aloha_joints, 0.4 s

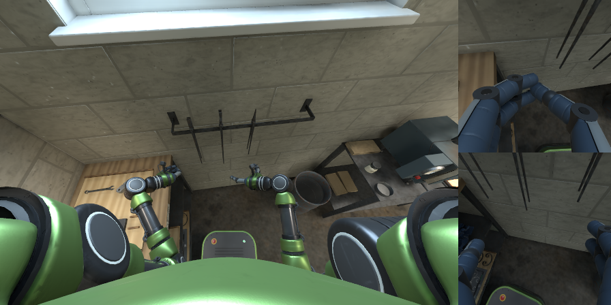R joints -1 -22 121 56 -80 47, 442 -81 221, 67 31 -67, 42 -91 0, 124, tips 0 -71 145, 12 70 147, -12 70 147. L joints 35 -17 117 60 -94 40, 463 290 219, 74 -7 -67, -9 -100 0, 0, tips 0 3 144, 12 -4 146, -12 -4 146. Torso joints 832. Base. Head 0 58. Camera 103 0 964, 53 0 -85, 0 -100 0
[0.611, -0.297, 2.050, 1.039, -1.645, 0.691, 0.00, 0.000, 0.003, 0.144, 0.012, -0.004, 0.146, -0.012, -0.004, 0.146, -0.024, -0.383, 2.118, 0.979, -1.393, 0.826, 0.98, 0.000, -0.071, 0.145, 0.012, 0.070, 0.147, -0.012, 0.070, 0.147, 0.832, 0.000, 0.000, 0.000, 0.000, 1.010]

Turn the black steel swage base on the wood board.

[0.607, -0.292, 2.044, 1.038, -1.641, 0.694, 0.00, 0.000, 0.003, 0.144, 0.012, -0.004, 0.146, -0.012, -0.004, 0.146, -0.023, -0.377, 2.112, 0.979, -1.394, 0.827, 0.98, 0.000, -0.071, 0.145, 0.012, 0.070, 0.147, -0.012, 0.070, 0.147, 0.832, 0.010, -0.005, 0.117, 0.000, 1.010]
